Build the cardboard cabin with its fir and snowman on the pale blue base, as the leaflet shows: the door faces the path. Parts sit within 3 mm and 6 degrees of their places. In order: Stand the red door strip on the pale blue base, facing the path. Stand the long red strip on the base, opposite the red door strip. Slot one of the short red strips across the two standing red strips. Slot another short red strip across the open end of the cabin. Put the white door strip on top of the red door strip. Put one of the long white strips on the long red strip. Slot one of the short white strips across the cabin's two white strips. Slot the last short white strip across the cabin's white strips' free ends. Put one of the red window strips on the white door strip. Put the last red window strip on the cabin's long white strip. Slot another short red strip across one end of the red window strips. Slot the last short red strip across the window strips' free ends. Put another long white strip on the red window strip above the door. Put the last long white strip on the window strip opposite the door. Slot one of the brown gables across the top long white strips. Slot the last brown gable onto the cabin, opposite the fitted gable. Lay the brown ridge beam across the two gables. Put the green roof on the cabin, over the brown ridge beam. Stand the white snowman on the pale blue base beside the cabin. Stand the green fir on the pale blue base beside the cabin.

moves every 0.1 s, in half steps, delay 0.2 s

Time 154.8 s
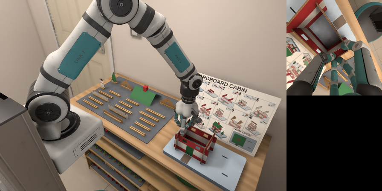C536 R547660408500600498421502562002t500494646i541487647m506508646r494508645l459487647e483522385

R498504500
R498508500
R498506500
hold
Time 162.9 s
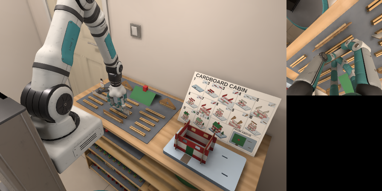C536 R464672461500600500561500579002t500494646i541487647m506509646r493509645l459487647e447519416

R578464434
R578466432
R578466434
R578466432
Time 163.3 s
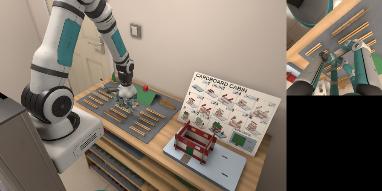C536 R481663448499600501561500579002t500494646i541487647m506509646r493509645l459487647e453513404

R580466432
R580466434
R580466434
R578468434498502498500
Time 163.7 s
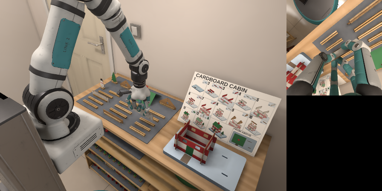C536 R498656433499600501561500580002t500494646i541487647m506509646r493509645l459487647e457510393

R578466434
R580466434
R580466434
R578468434
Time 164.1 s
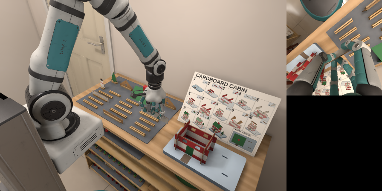C536 R516649419500600501561500579002t500494646i541487647m506509646r493509645l459487647e460508384

R578468434
R578466434
R578468432
R578476434
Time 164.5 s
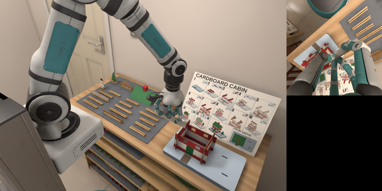C536 R533642405500600501561500579002t500494646i541487647m506509646r493509645l459487647e465509378

R576500436
R567526442
R544544460
R521550481
